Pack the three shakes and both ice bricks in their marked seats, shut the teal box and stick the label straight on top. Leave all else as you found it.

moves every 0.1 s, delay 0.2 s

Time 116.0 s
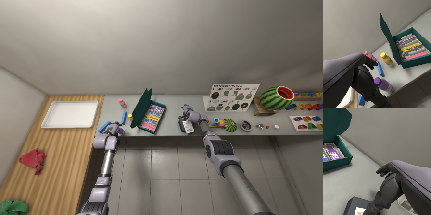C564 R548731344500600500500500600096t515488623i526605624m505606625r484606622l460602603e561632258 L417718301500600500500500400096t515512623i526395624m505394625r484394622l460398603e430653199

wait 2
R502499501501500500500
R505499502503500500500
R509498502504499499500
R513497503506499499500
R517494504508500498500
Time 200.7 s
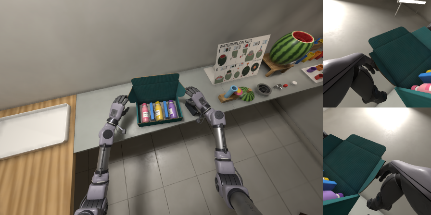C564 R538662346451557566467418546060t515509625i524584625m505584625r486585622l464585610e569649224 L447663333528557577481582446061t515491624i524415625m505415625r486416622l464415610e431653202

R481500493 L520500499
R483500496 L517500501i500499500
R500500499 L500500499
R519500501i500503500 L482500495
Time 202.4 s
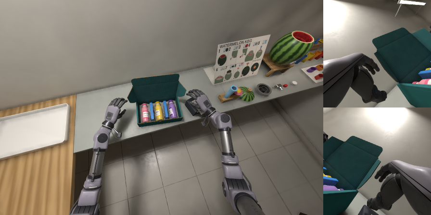C564 R546662340450558565465418546053t515513625i524581625m505580625r486580622l465581610e578648219 L441661330530558576482582445053t515487624i524419625m505419625r486420622l465419610e421651200

R478503449499489501500t500504500i500495500m500495500r500497500l501497500 L508460538492508489500t500497500i500502500m500501500l500501500
R470504448499488502500r500497500 L510456540491508488500t500501500i500501500
R462506452500486502500t500504500i500498500 L513454540490508488500
R456508458501485502500t501513498i499493499m500496499l500499500 L516454538488508488500t500501500
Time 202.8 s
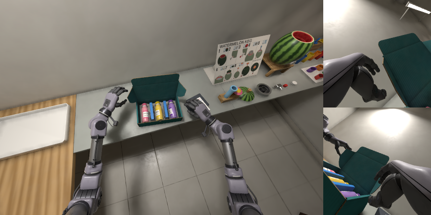C564 R535664318440558556460418542042t515518625i523575625m505575625r487575622l466576610e580650204 L445643346549559564488578438049t515485624i523421625m505420625r486421622l465420610e422649219

R449510465501482503500t500502500i500499500m500499500 L521453537485509487500
R445513473501480503500t500498500i500501500m500501500 L525454534482509486500
R444516481502478503500 L530458528478508485500
R444518487503478504500m500501500 L535465522474508485500
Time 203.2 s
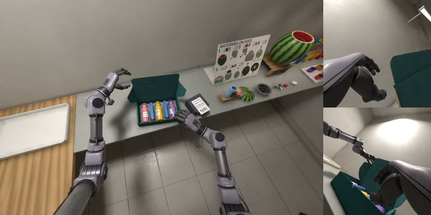C564 R514669303426554540454416529037t515522624i523573625m505574625r487575622l466576610e567653199 L456624360568560542493563423050t515486624i523421625m505421625r486421622l465420610e427641243

R450516494504479506500 L537478513474507487500
R459513499504483506500 L534491505477506490500
R473509503503489504500 L523503498485504493500
R483506505501494503500 L513507494492502496500
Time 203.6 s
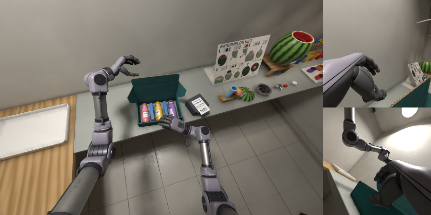C564 R496674301415548524454412513040t515520624i523574625m505574625r487575622l466576610e553653211 L469616364580558517493537407050t515486624i523421625m505421625r486421622l465420610e437631259

R492502507500497501500 L505506490498500499500
R497501507 L503502487502500500500
R499500508 L503501480504500501500
R499500507 L504500474505500501500
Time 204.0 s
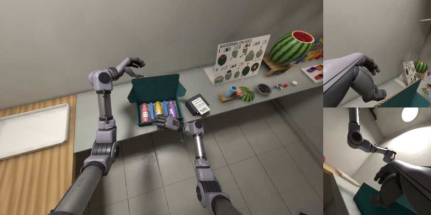C564 R491676303413545519456411510040t515520624i523574625m505574625r487575622l466576610e550652218 L473618360582556512493531405050t515486624i523421625m505421625r486421622l465420610e439633257

R499500507 L504500470505500501500
R499500506 L504500470505500500500
L504502471505501500500
R500500502 L505504472505501501500
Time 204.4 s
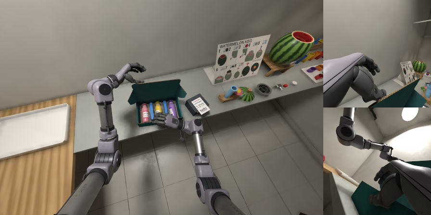C564 R491676306413545519456411510040t515520624i523574625m505574625r487575622l466576610e550651222 L474618349581556517493538408049t515485624i523421625m505421625r486421622l465420610e441640247

L505506471506500501500
L505508472506500501500
R500500499 L504509473506501500500
L504510474506501501500t501503501
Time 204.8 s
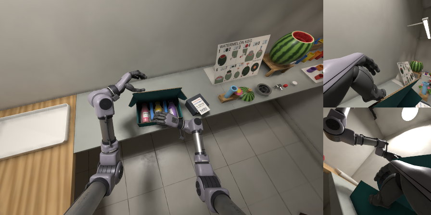C564 R491676307413545519456411510040t516519624i523574625m505574625r487575622l466576610e550651222 L476621336580555522492547412048t515483624i523421625m505421625r486421622l465420610e443646235

Rt499500500 L504514477507500501500t501505501
L504518481507500501500
Rt498500500 L503523488t500507500
L501524496i500501500m500501500r500501500l500501500
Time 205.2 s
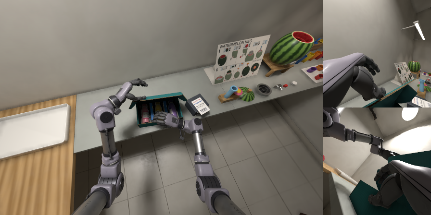C564 R491676306413546519456411510040t516519624i523574625m505574625r487575622l466576610e550651222 L477626327580554527491555417045t515480625i523421625m505421625r486421622l465420610e444650224

L500524505496500499500t500510500
L499522513491500498500t497510500i500502500m500502500r500502500l500502500
L499518517489500498500
L498516518488499499500t494503500i500502500m500502500r500502500l500500499
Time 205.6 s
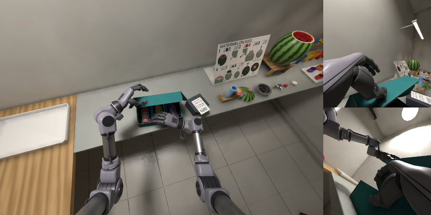C564 R491676306413545519456411510040t515519624i523574625m505574625r487575622l466576610e550651222 L477633329581554523491550414047t520484624i523422626m505422625r486422622l465421610e442651223

L498514518488499499500t495496500i500503500m500503500r500503500l501503500
L497512517487500499500i500504500m500505500r500504500l501504500
L497510516488500499500t496495500i500504500r500504500l501505500
R501500500 L497508513491499499500t495500500i500501500m500501500r500501500l500501500
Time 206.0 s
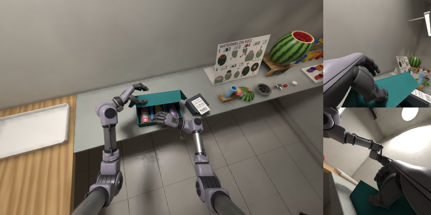C564 R491676306413545519456411510040t515519624i523574625m505574625r487575622l466576610e550651222 L476638335582556513492534406044t520485624i523425626m505425625r487425622l466424609e442648230

R504499496t500501500 L498502505497499500500t496495500i500502500m500501500
R507497492 L497494498503500501500t496492499i500503499l500499500
R509497490 L494483493508500502500t496494499i500502499l500499500
R508498490 L488475492510500502500t496501500i500498500m500498500r500498500l500499500
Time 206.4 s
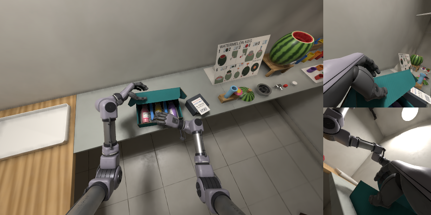C564 R492675305413546519456411510040t515519624i523574625m505574625r487575622l466576610e550651220 L475637337583555510493528404037t519480624i523428625m505427625r487426622l466425609e441647233

L483472496508500501500t496506501i500495501m500496500l500498500
R500499498 L480473501505500501500t497507501i500495501
L482478503503500501500t498506500
L488485502502500500500t499503500
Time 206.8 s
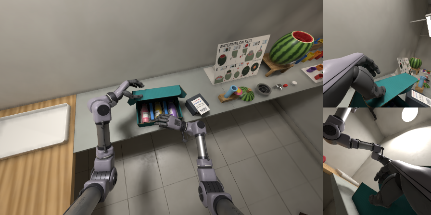C564 R494674302413546519456411510040t515520624i523574625m505574625r487575622l466576610e552652217 L469627335581556516492538408041t516481625i523425626m505424625r487424622l466424609e433647233

R501500500 L495493500t500501500
L499497500t500499500
hold
hold
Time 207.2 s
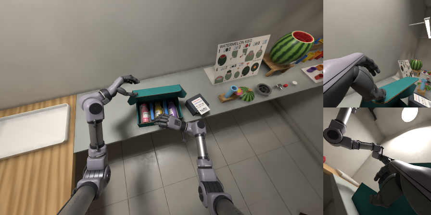C564 R494674302413545519456411510040t515520624i523574625m505574625r487575622l466576610e552652217 L466623336581556517492540409045t515484624i523424626m505424625r487424622l466423609e429646234

R506495500499499500500i500499500m500499500r500499500 L496500501499500501500t500498500i500503500m500502500r500502500l500501500
R514487500497497499500l500499500 L491500503499501502500t500498500i500502500m500501500l501502500
R528476504494497496500 L484500505498502503500t500492499i500505499m500502499
R538466509492497495500l500499500 L478502506496502503500t500498500i500501500m500502500
R546457513489498494500 L473507506495502503500t500495499i500503499l500501500
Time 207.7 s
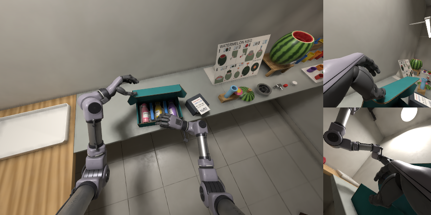C564 R498671302413547516454412511039t515520624i523574625m505574625r487574622l466575610e557652217 L463623337580557516490539408041t515482624i523426626m505425625r487426622l466425609e424644236

R547454517487499494500 L472512505495502503500t500502500i500499500
R547452521485500493500 L473516504495502503500
R545452525483500493500 L477520503495502503500
R544455533480502492500 L480524502494502503500
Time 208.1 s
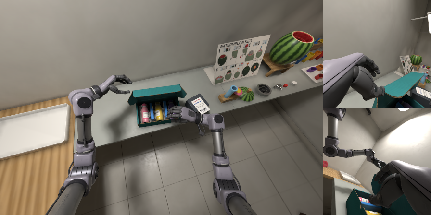C564 R517653308418557505446419524039t515520624i523573625m505573625r487574622l466575610e575648224 L452626338578562509486532406036t515478624i523428625m505427625r487426622l466426609e413639238

R542464541478504492500 L484525502495502502500
R537478550475507492500 L487525502495502502500
R531491559473510491500 L490524502496502503500
R517508563473512491500 L495521502496502503500
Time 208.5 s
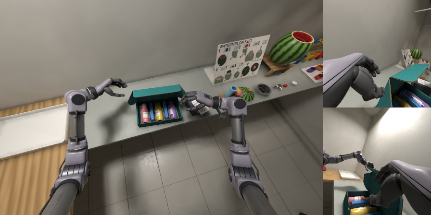C564 R536636322425565489439437548039t515520624i523573625m505573625r487574622l466575610e586636242 L444636339576565502482524405038t515480624i523427625m505427625r487426622l466426609e409637238

R503521561474513492500 L500520503496502503500
R490528548478512492500 L504517503497502502500
R483529536483510491500 L508514502498502502500
R482523521490507493500 L508508501
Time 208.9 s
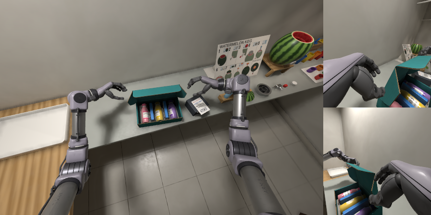C564 R542642349429566474445472579039t515520624i523573625m505573625r487574622l466575610e576623264 L443646340574568495478517404038t515480624i523427625m505427625r487426622l466426609e411637240

R485514509495504495500 L507503501
R488508501 L508501500
R488503498 L511500500
R487502495 L513501499
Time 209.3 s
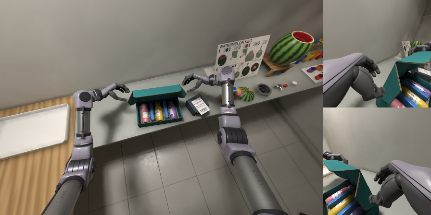C564 R536648354432568472449484585039t515520624i523573625m505573625r487574622l466575610e568619269 L447648341573568494477516404038t515480624i523427625m505427625r487426622l466426609e415638242

R485502493 L516501498
R486502491 L515502496
R488501490 L515501495
R488501491t500501500 L514501495
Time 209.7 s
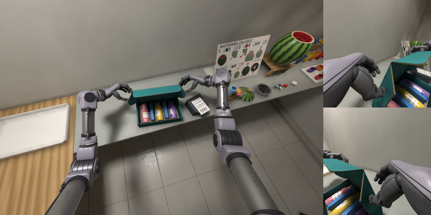C564 R531649352432568472449484585039t515520624i523573625m505573625r487574622l466575610e565624265 L452649340573568494477516404038t515480624i523427625m505427625r487426622l466426609e420640241

R487501492 L514501496
R489501495t501501500 L512500498t501499501
R491500496 L510500499
R494500498t502501500 Lt502499501
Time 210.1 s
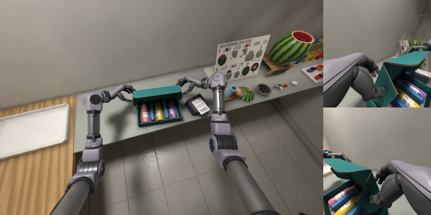C564 R526649349433568472449484584038t514520624i523573625m505573625r487574622l466575610e562628262 L457649338573568494477516404038t514480624i523427625m505427625r487426622l466426609e424642240

hold
Rt503501500
Lt502500500
R500501499 L501501499
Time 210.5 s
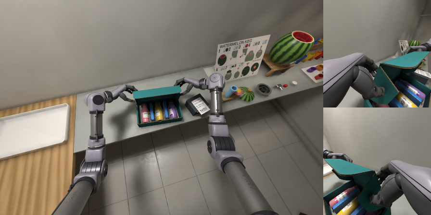C564 R524649348433568472449484584038t514520624i523573625m505573625r487574622l466575610e562628262 L459649338573568494477516404038t514480625i523427625m505427625r487426622l466426609e426642240

R500502494505500501500 L502502495504500501500
R501504489510500502500t503500500 L503504489509500501500t503500500
R502507483514500502500 L503507483513499502500
R502509480517500503500 L503509480517499502500
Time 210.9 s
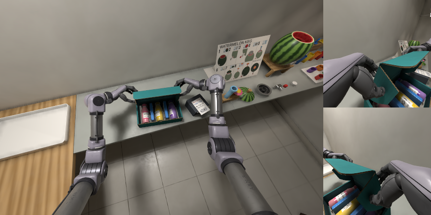C564 R525650346432569477449478583038t515521624i523573625m505573625r487574622l466575610e562631258 L459650337572569498476522405038t515480625i523427625m505427625r487426622l466426609e426644236

R503510480519500504500 L503510479519500503500
R504512480520500504500 L503512479520500503500t501500499
R504514481520500504500 L502513480520500503500
R504515482519500503500t501500500i500498500 L501515482520500503500
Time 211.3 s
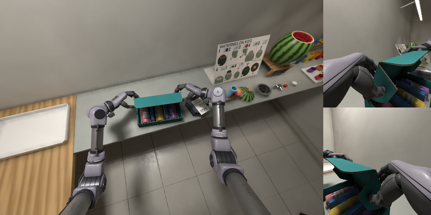C564 R526653339429570496450454574039t516520624i523575625m505573625r487574622l466575610e567640245 L460654329569570517475545414038t516480625i523426625m505427625r487426622l466426609e424649222

R505516483514499502500 L501516483515501503500
R505516485508498500500 L500516484508502503500i500502500
R505516488501497498500t500501500i500496500 L500515487500503502500t500497500m500501500r500503500l501503500
R505516488495496496500t500501500 L499516487494504502500t500493499i500505499m500502499r501506500l501505500
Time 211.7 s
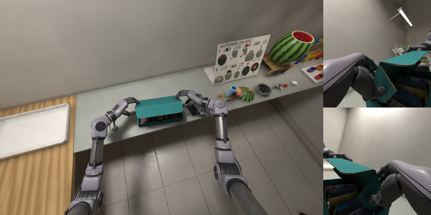C564 R528659333427568509451439562040t516520624i523576626m505573625r487574622l466575610e571645235 L460660323566568531472561426039t516480624i523425625m505427625r487426622l466426609e422650210

R504516489490496495500i500495499 L500515488489504501500t500488498i499507499m500504499
R503515491487496495500 L500515490487504501500t501492499i500505499m500503499
R502512492487496495500 L500513492486504500500t500498500i500502500r500502499l500502500
R502508495488497496500t500501500i500501500m500498500 L500510494487503500500t500503501i500499500m500502500
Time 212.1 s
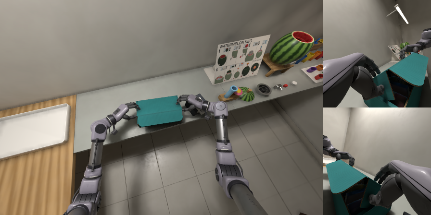C564 R529666328431572497444449565038t516520624i523572625m505575625r487574622l466575610e571645235 L460666318566572519467551421027t515471623i523430625m505428625r487430622l467431609e421650210

R501495502495498498500t499500500m500499500 L499497501494502500500t499509502i500496501m500498501r500496499l499495500
R500483510501499500500i500502501r500498500 L497483509501501501500
R499478516504500500500 L496477515503500501500r500495500
R498478519503500500500i500501500 L496478518503500501500m500499500
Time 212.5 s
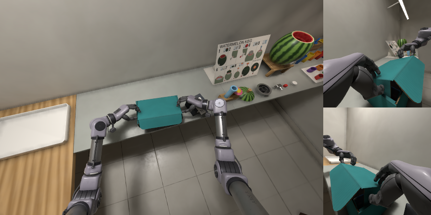C564 R530665329434574489440457567037t515521624i523572625m505573625r487574622l466575610e570643239 L460665318566574510464543417036t515478624i523427625m505427626r487428621l467428609e421650213

R498481519502500500500 L496481518
R499483518 L495483518501500500500
R503486518499501501500 L491486517500499499500
R509489517498502501500 L486489514498498499500m500501500
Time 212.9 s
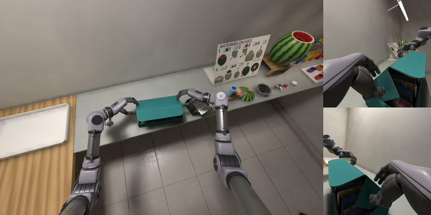C564 R529657337434574491440454566038t515521624i523573625m505573625r487573622l466575610e569639247 L458657325566574512464545419038t514480625i523427626m505426626r487426621l466426609e419648221

R518491514497503501500 L479491507498497498500
R525493510497503501500 L474493502498497498500
R523496506498502501500 L476496498
R516497503 L484497498499499499500
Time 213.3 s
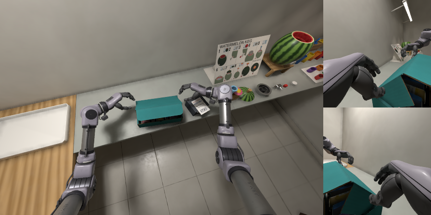C564 R536653343432573491443456570038t515521624i523573625m505573625r487573622l466575610e573634252 L450653329567573512467544416038t514480625i523427626m505427626r487426621l466426609e412644224

R508498502500501500500 L492498499
hold
hold
hold
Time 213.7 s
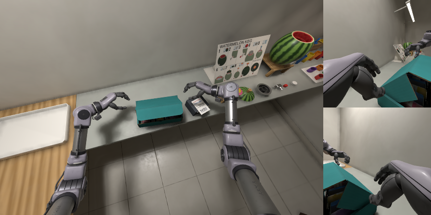C564 R540652343432573491444456571038t515521624i523573625m505573625r487573622l466575610e576633253 L445652328568573512469544416038t514480625i523427626m505427626r487426621l466426609e407643223

R497497496t500496500i500503500m500504500r500504500l499503500 L505502507500499500500t501501500i500499500m500499500r500499500l500499500
R494492490500499500500t500493500i501507500m500507500r499507500l499506500 L511505515499498500500
R488483480501498499500t500490500i501510500m500510500r499510500l498509500 L523509529498497500500
R481475471502498499500t500492500m500508500r499508500l498507500 L533512541497496499500
R474471464504498500500 L542515550495495499500
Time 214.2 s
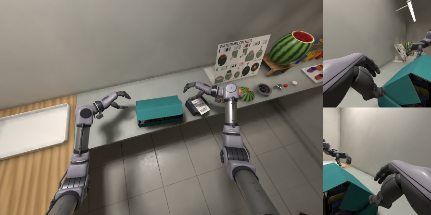C564 R538650341432573491444456570047t515516624i523578625m505578625r486578622l465579610e576636249 L448653333568573513470543415040t515481625i523426626m505426626r487425621l466425609e415644229

R469471461506499501500 L546518551492495500500
R463478462507501502500 L550522549487493501500
R459487466506502503500 L550525544485491502500
R460497473505502504500 L544529534487493503500
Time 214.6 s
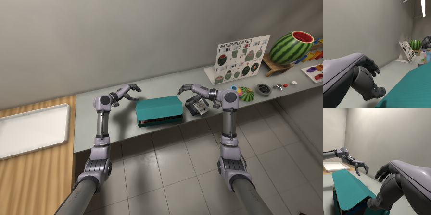C564 R527638326433574495443452566059t515510624i524584625m505584625r486584622l464584610e570644236 L466660352568573510476535409040t515481625i523426626m505426626r487425621l466425609e438639248

R466504483504502503500 L534530522491495504500
R476507492503501502500 L521526512495497503500
R486508498 L511519503498498502500
R495510500 L504513497
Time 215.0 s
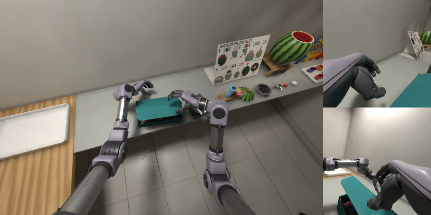C564 R511637316430571503447445565059t515510624i524584625m505584625r486584622l464584610e553650227 L483672365565576502483518403040t515481625i523426626m505426626r487425621l466425609e451629261

R498512500 L503510493
R500514500 L501508492
R500516500 L501507492
R500517500 L500503496
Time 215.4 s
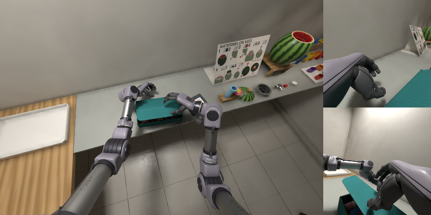C564 R509641316429571503447444564059t515510624i524584625m505584625r486584622l464584610e552650225 L485677363564577503484517403040t515481625i523426626m505426626r487425621l466425609e452631259

R500518500t500499500 L500502498
R500517501
R499517503t499499500
R499517505
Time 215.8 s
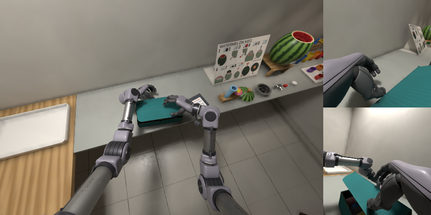C564 R509648316429571503447444564060t516509624i524584625m505584625r486584622l464584610e552651223 L485678362564577503484517403040t515481625i523426626m505426626r487425621l466425609e452632257

R499516507
R499515508
R499516507t497501500 Lt499500500
R499516505
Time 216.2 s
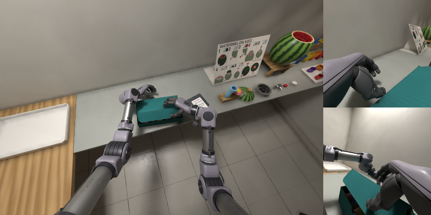C564 R509655318429571503447445564061t517508624i524584625m505584625r486584622l464584610e552650224 L485679362564577503484517403040t515481625i523426626m505426626r487425621l466425609e452632257

R499517502t496502500
R500518500
R500517498t495503500
R500514497
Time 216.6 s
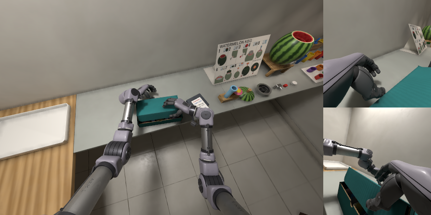C564 R509662320429571503447445564062t517507624i524584625m505584625r486584622l464584610e553650224 L485679362564577503484517403040t515480625i523426626m505426626r487425621l466425609e452632257

R500511498t495504500 Lt501500500
R500507499
hold
R500501501
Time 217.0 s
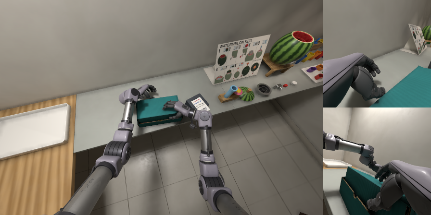C564 R509667318429571503447445565060t515509625i524584625m505584625r486584622l464584610e553651223 L485679362564577503484517403039t515480625i523426626m505426626r487425621l466425609e452632257

Rt497503499 Lt500501500
R500500501500500500500
R501502499495500499500
R501503497489500498500
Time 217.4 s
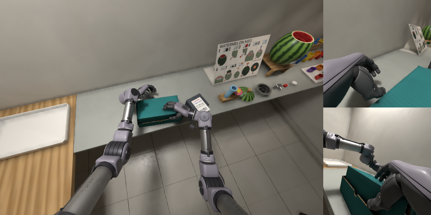C564 R509668318429571503447445564060t515509624i524584625m505584625r486585622l464584610e553651223 L485679362564577503484517403039t515480625i523426626m505426626r487425621l466425609e452632257

R502504494486500498500
R502504492486500498500r500497500
R501508492t500503500r500495500
R501511492t503499501r501494499
